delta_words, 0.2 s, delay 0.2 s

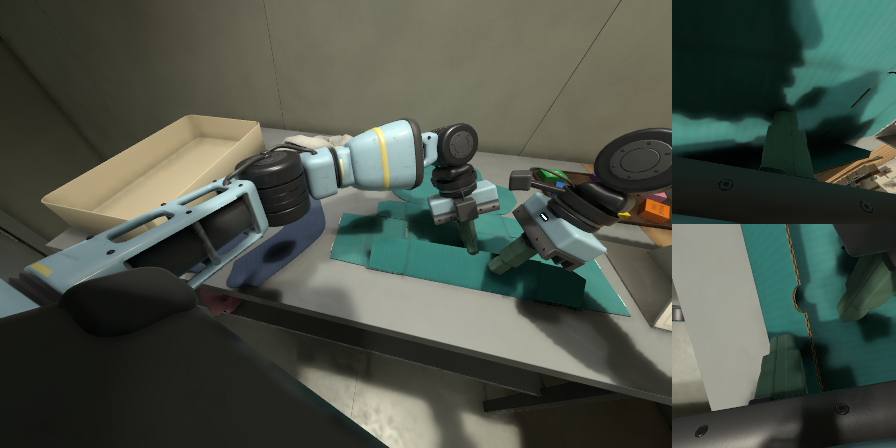R 286 336 216, -34 94 -6, 24 14 96, 0. L 278 368 285, 38 82 -43, 90 -44 -5, 0. Base. Head 30 47. Camera 1185, 0 73 68, 100 0 0

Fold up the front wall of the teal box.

R up 3 near 6 tipaway 0 open 1 L down 13 near 4 tipleft 1 open 1 B500500500
